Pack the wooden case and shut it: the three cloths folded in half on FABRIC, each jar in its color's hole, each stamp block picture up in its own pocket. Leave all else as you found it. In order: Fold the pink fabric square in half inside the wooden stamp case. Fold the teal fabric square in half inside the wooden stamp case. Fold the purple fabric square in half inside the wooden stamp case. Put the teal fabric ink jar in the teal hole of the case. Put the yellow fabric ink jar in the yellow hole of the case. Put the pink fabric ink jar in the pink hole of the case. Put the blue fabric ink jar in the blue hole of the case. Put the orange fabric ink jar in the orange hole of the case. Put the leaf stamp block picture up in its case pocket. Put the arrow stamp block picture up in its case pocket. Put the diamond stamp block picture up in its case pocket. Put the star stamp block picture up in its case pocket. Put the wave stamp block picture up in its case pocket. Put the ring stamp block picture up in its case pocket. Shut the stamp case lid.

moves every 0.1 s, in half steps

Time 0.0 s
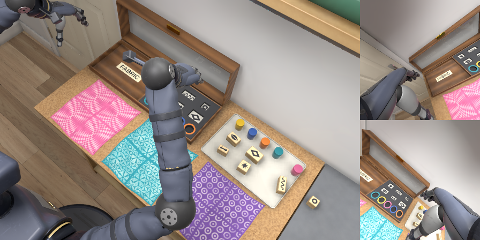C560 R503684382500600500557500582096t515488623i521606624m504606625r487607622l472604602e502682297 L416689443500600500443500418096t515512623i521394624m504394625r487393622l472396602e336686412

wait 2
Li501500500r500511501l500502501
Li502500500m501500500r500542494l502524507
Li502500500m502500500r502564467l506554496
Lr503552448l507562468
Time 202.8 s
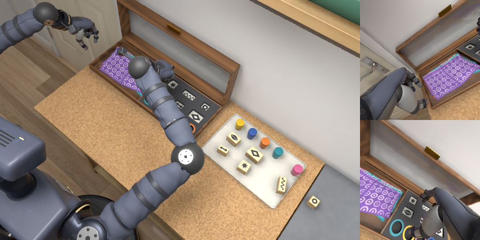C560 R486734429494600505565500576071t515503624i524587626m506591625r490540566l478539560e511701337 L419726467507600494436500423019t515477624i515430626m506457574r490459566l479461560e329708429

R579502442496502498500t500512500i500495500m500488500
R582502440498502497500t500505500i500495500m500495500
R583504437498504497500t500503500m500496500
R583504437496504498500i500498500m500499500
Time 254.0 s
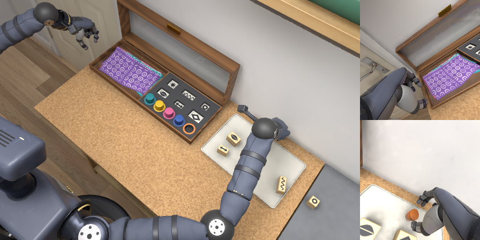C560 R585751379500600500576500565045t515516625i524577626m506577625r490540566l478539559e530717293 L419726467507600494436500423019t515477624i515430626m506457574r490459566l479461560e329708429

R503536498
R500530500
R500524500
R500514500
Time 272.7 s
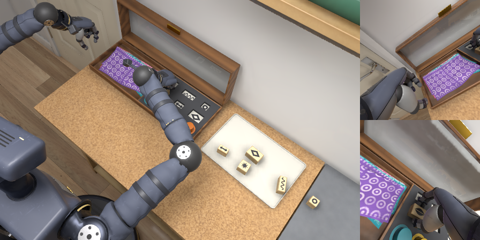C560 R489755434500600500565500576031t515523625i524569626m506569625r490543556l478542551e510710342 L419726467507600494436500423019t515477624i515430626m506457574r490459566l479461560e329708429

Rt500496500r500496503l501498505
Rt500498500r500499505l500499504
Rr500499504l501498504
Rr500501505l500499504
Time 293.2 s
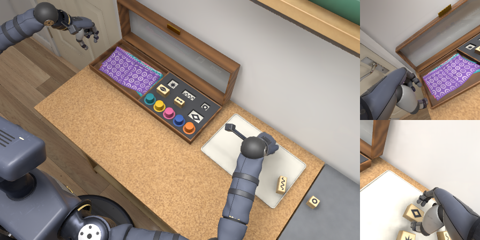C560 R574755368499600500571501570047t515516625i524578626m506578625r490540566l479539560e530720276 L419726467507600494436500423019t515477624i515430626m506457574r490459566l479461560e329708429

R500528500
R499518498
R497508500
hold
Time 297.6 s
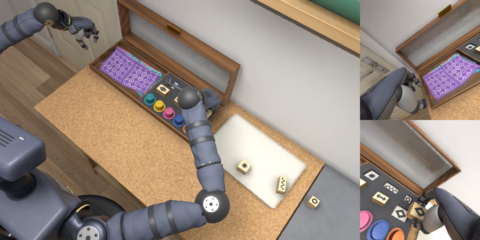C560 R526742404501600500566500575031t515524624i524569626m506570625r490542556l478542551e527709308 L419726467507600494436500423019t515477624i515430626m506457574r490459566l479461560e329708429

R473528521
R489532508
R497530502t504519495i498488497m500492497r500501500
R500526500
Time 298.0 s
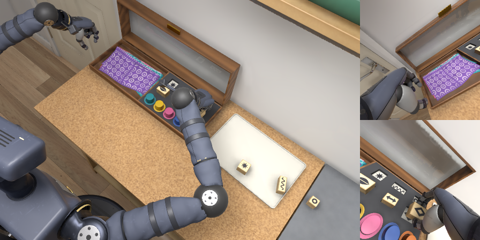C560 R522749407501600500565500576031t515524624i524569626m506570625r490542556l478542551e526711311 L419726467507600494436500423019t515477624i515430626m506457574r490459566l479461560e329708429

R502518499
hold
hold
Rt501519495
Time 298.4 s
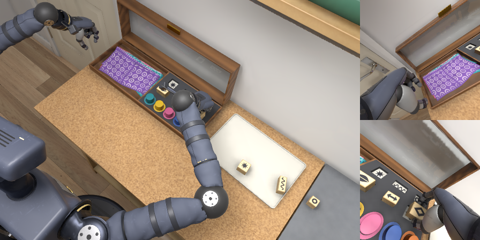C560 R522751407500600500565500576031t516523624i524569626m506569625r490543556l478542551e527712310 L420726467507600494436500423019t515477624i515430626m506457574r490459566l479461560e329708429

hold
hold
hold
hold
R497500500500498500500
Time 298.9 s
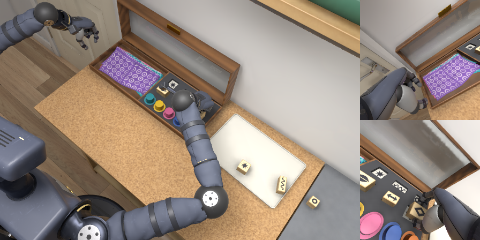C560 R522751407500600500565500576031t516524624i524569626m506569625r490543556l478542551e527712310 L419726467507600494436500423019t515477624i515430626m506457574r490459566l479461560e329708429

hold
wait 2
R500498500500498500500
hold
hold
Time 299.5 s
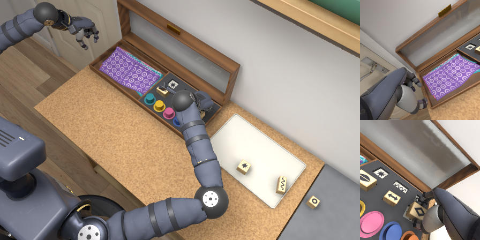C560 R522751407500600500564500577031t516524624i524569626m506569625r490543556l478542551e527712310 L419726467507600494436500423019t515477624i515430626m506457574r490459566l479461560e329708429

R497500500500498500500
hold
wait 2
R500500500500498500500
R500502500
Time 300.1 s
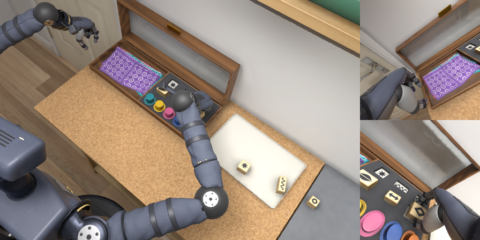C560 R522751407500600500563500578031t516524624i524569626m506569625r490543556l478542551e527712310 L419726467507600494436500423019t515477624i515430626m506457574r490459566l479461560e329708429

R500506500
R500508500
R500508500t501519495
R499506498
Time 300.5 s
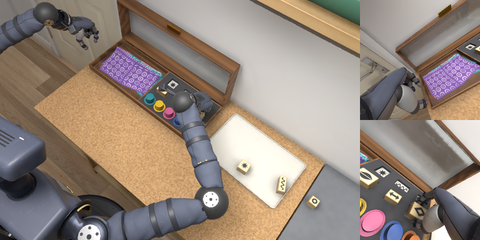C560 R522752407500600500563500578031t516524624i524569626m506569625r490543556l478542551e527713310 L419726467507600494436500423019t515477624i515430626m506457574r490459566l479461560e329708429

R499506498
R500508500
R500508500
R500508500
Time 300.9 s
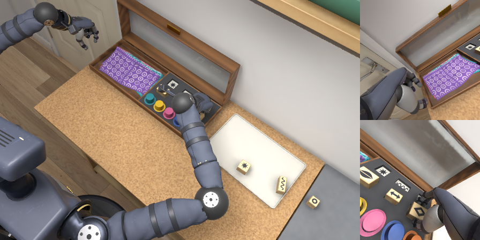C560 R521754407501600500563500578031t515523624i523569626m506569625r490543556l478542551e527713310 L419726467507600494436500423019t515477624i515430626m506457574r490459566l479461560e329708429

hold
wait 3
R502502499
R500502500501500502500
hold
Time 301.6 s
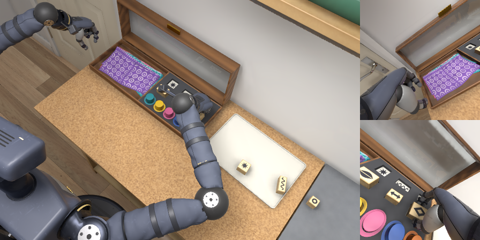C560 R521754407500600500563499578031t515523624i523569626m506569625r490543556l478542551e527713310 L419726467507600494436500423019t515477624i515430626m506457574r490459566l479461560e329708429

R500500500
R500500500501502502500
hold
R502502499502500503500
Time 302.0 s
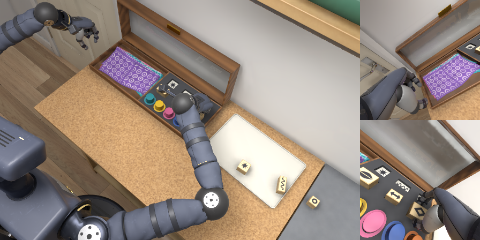C560 R521754408499600501563500577031t515523624i523569626m506570625r490543556l478542551e527714310 L419726467507600494436500423019t515477624i515430626m506457574r490459566l479461560e329708429

R502502499504500505500
R502502499504500505500
R502502499502500503500
R502502499502500503500
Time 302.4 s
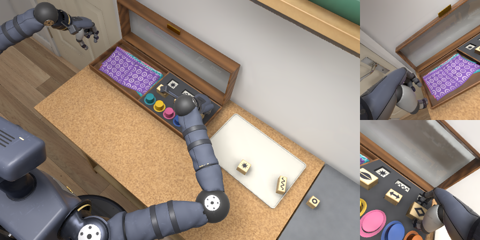C560 R522755407497600503563500577031t515523624i523569626m506569625r490543556l478542551e528715308 L419726467507600494436500423019t515477624i515430626m506457574r490459566l479461560e329708429

R500502500504500505500
R500504500504500505500
R502504499502500503500
R502506499502500503500
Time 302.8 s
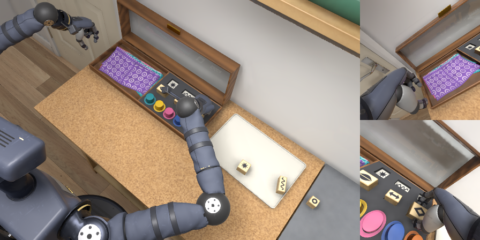C560 R522755407494600506563500577031t515523624i523569626m506569625r490543556l478542551e528715307 L419726467507600494436500423019t515477624i515430626m506457574r490459566l479461560e329708429

hold
R500500500500500500500
hold
hold
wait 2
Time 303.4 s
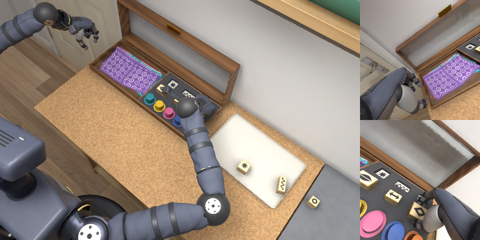C560 R522755407493600506563499577032t515523624i524569626m506570625r490543556l478542551e528716306 L419726467507600494436500423019t515477624i515430626m506457574r490459566l479461560e329708429

hold
Rt501518496i499490498m500494498
Rt500509498i500495499m500497499
Rt500499500i500501500m500501500
Rt500498500i500502500m500501500
Rt500497500i500503500m500503500
Rt500497500i500504500m500504500
Rt500495500i500507500m500506500r500499502l500499502
Rt500497500i500505499m500504500r500497504l500499503
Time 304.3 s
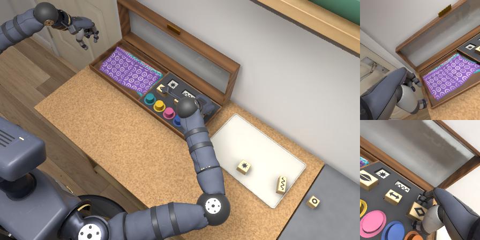C560 R522755407493600506563500577039t515519624i524573626m506574625r490543556l478542551e528716306 L419726467507600494436500423019t515477624i515430626m506457574r490459566l479461560e329708429

Rr500498507l501498506
Rl500499504
Rr500500504
Rr500500502l500500502
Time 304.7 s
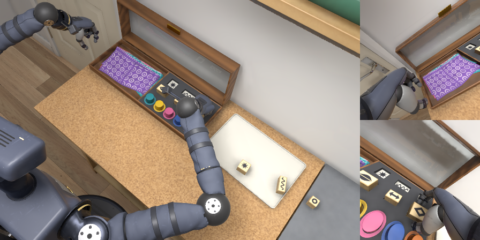C560 R522755407493600506563500577045t515517624i524577625m506577625r490541564l478540556e528716306 L419726467507600494436500423019t515477624i515430626m506457574r490459566l479461560e329708429

Rr500500502
Rr500500502
Rl500500502
Rt500499500i500501500m500501500
R500494500499500498500t500498500m500502500
R500482500498500497500l501499501
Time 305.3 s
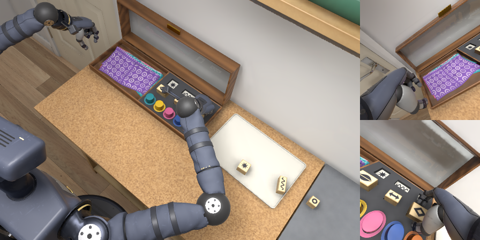C560 R522754407494600505563500577047t515516624i524578625m506578625r490541566l478540559e528715307 L420726467507600494436500423019t515477624i515430626m506457574r490459566l479461560e329708429

R500468500496500495500
R500454500492500493500
R509454486492500493500
R526462465495498494500
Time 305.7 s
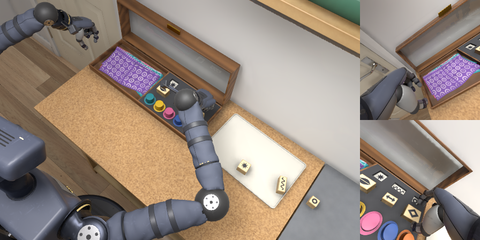C560 R523745405499600501563500578048t515515624i524578625m506579625r490541566l479539560e527711308 L419726467507600494436500423019t515477624i515430626m506457574r490459566l479461560e329708429

R546480442496498495500
R558492428
R562502423
R563504421500498500500
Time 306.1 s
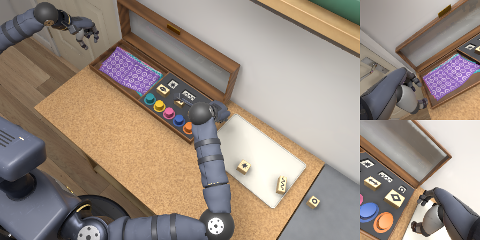C560 R536744390500600500562500578048t515515624i524578625m506579625r490541566l479539560e530713294 L420726467507600494436500423019t515477624i515430626m506457574r490459566l479461560e329708429

R563504421
R563502421498498501500
R562502423
R562502423500498500500
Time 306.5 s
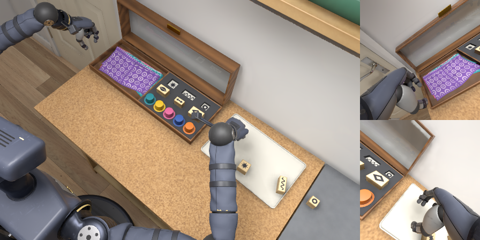C560 R549745374500600500561500579048t515515624i524578625m506579625r490541566l479539560e530717278 L419726467507600494436500423019t515477624i515430626m506457574r490459566l479461560e329708429

R562502423
R560502424500498500500
R553512434
R540526450
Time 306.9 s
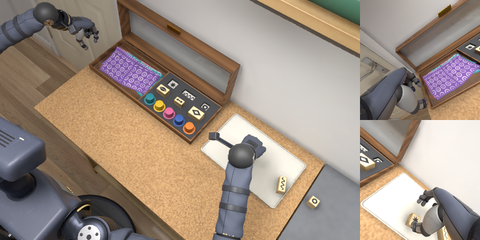C560 R561747359500600500560500580048t514515624i524578625m506579625r490541566l479539560e527721266 L419726467507600494436500423019t515477624i515430626m506457574r490459566l479461560e329708429

R524534469
R512536486
R503536498
R500534500
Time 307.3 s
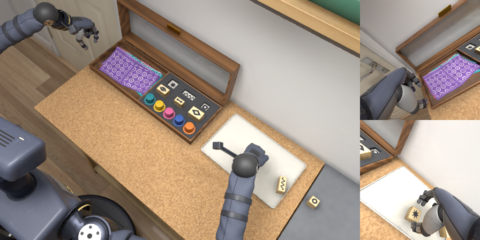C560 R563753356500600500560500580048t515515624i524578625m506579625r490541566l479539560e526723262 L419726467507600494436500423019t515477624i515430626m506457574r490459566l479461560e329708429

R500532500
R500526500
R500518500500498500500
hold
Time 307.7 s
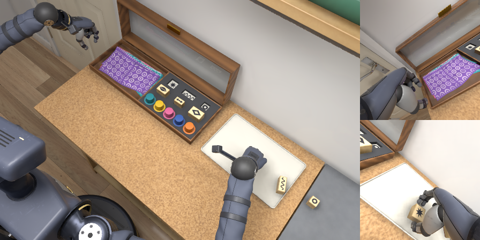C560 R564759356500600500560500580048t515515624i524578625m506579625r490541566l479539560e526724261 L419726467507600494436500423019t515477624i515430626m506457574r490459566l479461560e329708429

hold
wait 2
Rt500506500i500495500m500496500
hold
Rm500496500
